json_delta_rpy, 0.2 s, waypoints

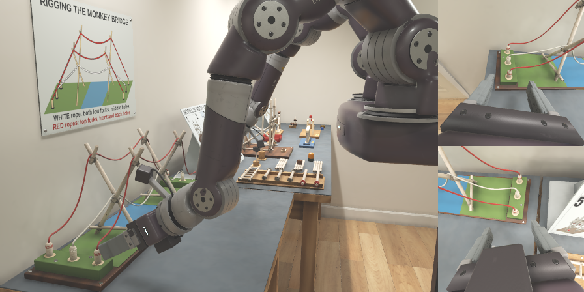R 522 -301 111, 56 16 -82, 29 -96 1, 84. L 531 296 87, 84 -14 -52, -17 -98 -1, 69. Base. Camera 179 892 395, 26 -95 -19, -96 -27 0

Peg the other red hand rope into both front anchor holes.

{"right": {"position": {"x": -35.7, "y": 8.6, "z": 31.9}, "rotation": {"roll": -1.0, "pitch": 5.5, "yaw": 0.5}, "grip": 1.00}, "left": {"position": {"x": -27.0, "y": -0.6, "z": 33.4}, "rotation": {"roll": 1.3, "pitch": 8.2, "yaw": 0.1}, "grip": 0.93}, "base": {"forward": 0.1, "left": 0.2, "turn_left": 0.0}}
